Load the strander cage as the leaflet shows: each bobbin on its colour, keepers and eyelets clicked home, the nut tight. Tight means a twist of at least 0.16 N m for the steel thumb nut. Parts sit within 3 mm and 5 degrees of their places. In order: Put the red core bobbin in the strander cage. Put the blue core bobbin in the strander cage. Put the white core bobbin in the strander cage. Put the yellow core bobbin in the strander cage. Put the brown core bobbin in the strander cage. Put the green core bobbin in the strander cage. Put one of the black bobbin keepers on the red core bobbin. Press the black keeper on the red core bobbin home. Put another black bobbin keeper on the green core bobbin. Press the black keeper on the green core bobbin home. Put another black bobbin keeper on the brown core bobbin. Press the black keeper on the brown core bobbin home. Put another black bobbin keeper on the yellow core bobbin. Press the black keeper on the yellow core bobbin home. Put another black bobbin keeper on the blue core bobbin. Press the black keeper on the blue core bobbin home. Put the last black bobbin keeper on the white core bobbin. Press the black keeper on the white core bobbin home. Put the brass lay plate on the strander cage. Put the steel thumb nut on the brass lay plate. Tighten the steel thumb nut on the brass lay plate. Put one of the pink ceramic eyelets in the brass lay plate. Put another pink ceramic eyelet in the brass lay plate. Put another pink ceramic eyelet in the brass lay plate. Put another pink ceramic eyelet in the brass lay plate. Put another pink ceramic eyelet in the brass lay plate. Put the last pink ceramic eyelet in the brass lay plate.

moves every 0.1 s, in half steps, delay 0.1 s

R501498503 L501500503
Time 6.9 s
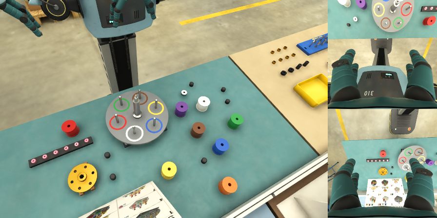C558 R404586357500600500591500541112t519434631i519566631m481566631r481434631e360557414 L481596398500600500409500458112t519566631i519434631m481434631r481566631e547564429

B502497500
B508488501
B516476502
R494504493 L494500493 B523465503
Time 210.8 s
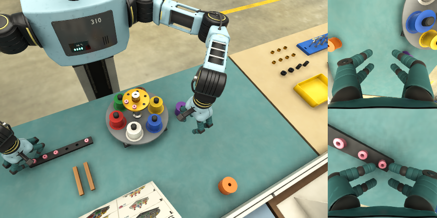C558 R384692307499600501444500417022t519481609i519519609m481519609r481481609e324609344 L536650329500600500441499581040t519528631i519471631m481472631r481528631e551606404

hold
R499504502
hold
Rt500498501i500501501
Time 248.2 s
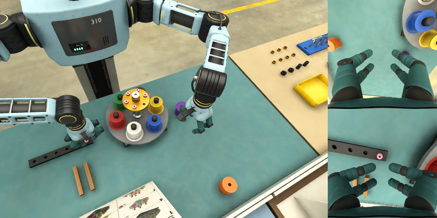C558 R436682323500600501580499560022t519481609i519519609m481520609r481481609e364606314 L536650329499600500441499581040t519528631i519471631m481472631r481528631e551606404

hold
hold
hold
hold
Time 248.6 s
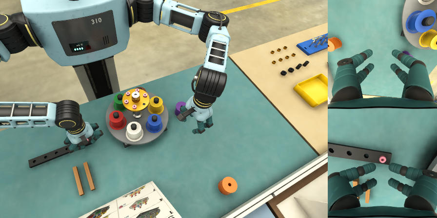C558 R435685323500600501581500559022t519481609i519519609m481520609r481481609e362608315 L536650329500600500441499581040t519528631i519471631m481472631r481528631e551606404

hold
hold
hold
R501498503
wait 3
R499514502
R500530500498500499500
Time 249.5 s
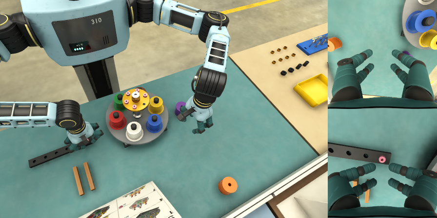C558 R436685323500600500581500559022t519481609i519519609m481520609r481481609e363608314 L536650329500600500441499581040t519528631i519471631m481472631r481528631e551606404

R500542500e514512497
R500542500
R499536502
R499526502
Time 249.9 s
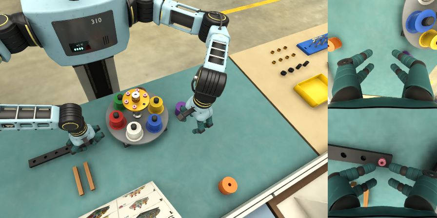C558 R436691323500600500581500559022t519481609i519519609m481520609r481481609e364610314 L536650329500600500441500581040t519528631i519471631m481472631r481528631e551606404

hold
hold
hold
Rt500505501i500496501m500495500r500505500
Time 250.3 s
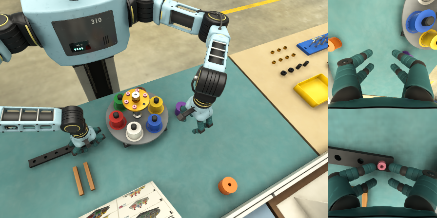C558 R436694323500600500581500559022t519481609i519519609m481520609r481481609e365611314 L536650329500600500441500581040t519528631i519471631m481472631r481528631e551606404

hold
Ri500496501m500495500r500505500
Rt500505501i500495501m500495500r500505500
Rt500499501i500500501m500495500r500505500
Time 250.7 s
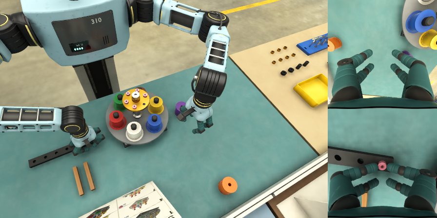C558 R436694323500600500581500559013t519486609i519515609m481515609r481486609e365611314 L536650329500600500441500581040t519528631i519471631m481472631r481528631e551606404

Rt500499500i500501500m500495500r500505500
Rm500495500r500505500
R497504501t500499500m500495500r500505500
R497498501m500495500r500505500
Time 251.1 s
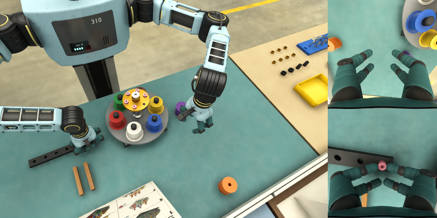C558 R436694323500600500581500559013t519486608i519515608m481509609r481491609e365611314 L536650329499600500441499581040t519528631i519471631m481472631r481528631e551606404

R497490501t500501500i500499500m500499499r500501499
R499482502i500498500m500500498r500500498
R499476502i500497499m500499498r500501498
R499474504
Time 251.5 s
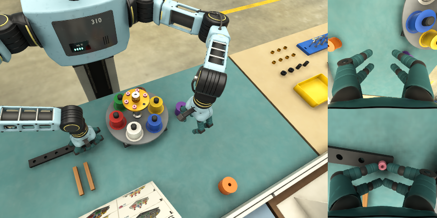C558 R436692323500600500581500559013t519486609i519515609m481507609r481493609e365611314 L536650329499600500441499581040t519528631i519471631m481472631r481528631e551606404

R499474502
R499478502
Rt500502499
R499492502
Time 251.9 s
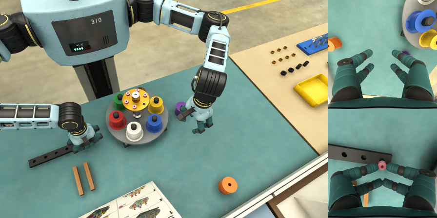C558 R436689323500600500581500559012t519486609i519514609m481507608r481493608e364609314 L536650329500600500441499581040t519528631i519471631m481472631r481528631e551606404

hold
hold
hold
R504480501500498500500
R512460503500496500500
